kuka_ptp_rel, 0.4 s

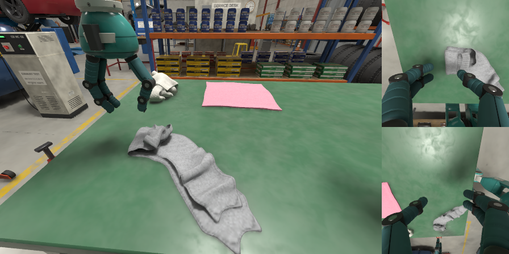R joints 80 84 -63 115 106 -80 -133, 402 -257 999, -1 20 -98, -100 -5 0, 69, tips 0 -44 145, 12 43 147, -12 43 147. L joints 103 62 -99 107 -82 68 -25, 446 183 920, 0 1 -100, 3 -100 -1, 45, tips 0 32 145, 12 -30 146, -12 -31 146. Torso joints 478. Base. Head 9 34. Camera 195 13 1049, 82 12 -57, 15 -99 0

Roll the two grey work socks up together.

R: PTP_REL {A1 -0.10, A2 0.14, A3 0.02, A4 -0.01, A5 0.05, A6 0.08, A7 -0.18}
R: GRIP(69.7)
L: PTP_REL {A1 0.06, A2 -0.12, A3 0.01, A4 0.00, A5 -0.01, A6 0.05, A7 0.14}
L: GRIP(45.4)
SET_base({forward -6.4, left 62.2, turn_left -4.05})
